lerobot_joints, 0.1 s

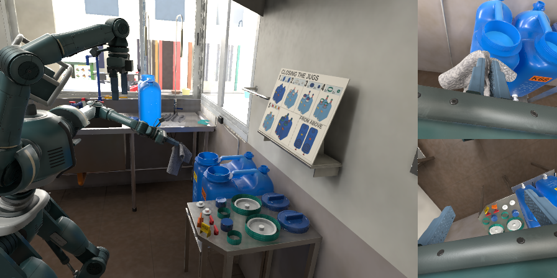R joints 162 2 -127 62 -16 108 -134, 352 -24 1316, 0 0 -100, 0 100 0, 110. L joints 61 93 -75 114 -154 31 70, 520 475 962, 89 13 -44, 14 -99 0, 9. Torso joints 345. Base. Camera 600 -972 1482, 7 95 -32, 100 -5 6
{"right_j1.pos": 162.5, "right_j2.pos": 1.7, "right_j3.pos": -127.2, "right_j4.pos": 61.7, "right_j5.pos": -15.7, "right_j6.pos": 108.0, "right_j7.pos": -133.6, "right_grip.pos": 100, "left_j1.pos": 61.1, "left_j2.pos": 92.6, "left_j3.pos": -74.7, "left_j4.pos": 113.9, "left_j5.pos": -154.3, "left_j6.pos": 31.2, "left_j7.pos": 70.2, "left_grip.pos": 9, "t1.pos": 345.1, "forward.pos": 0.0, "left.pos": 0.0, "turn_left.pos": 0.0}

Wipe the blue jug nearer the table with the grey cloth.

{"right_j1.pos": 162.4, "right_j2.pos": 1.7, "right_j3.pos": -127.2, "right_j4.pos": 61.7, "right_j5.pos": -15.7, "right_j6.pos": 108.1, "right_j7.pos": -133.6, "right_grip.pos": 100, "left_j1.pos": 59.1, "left_j2.pos": 82.1, "left_j3.pos": -74.8, "left_j4.pos": 107.8, "left_j5.pos": -149.6, "left_j6.pos": 42.1, "left_j7.pos": 68.1, "left_grip.pos": 5, "t1.pos": 345.1, "forward.pos": 0.2, "left.pos": 0.0, "turn_left.pos": 0.0}
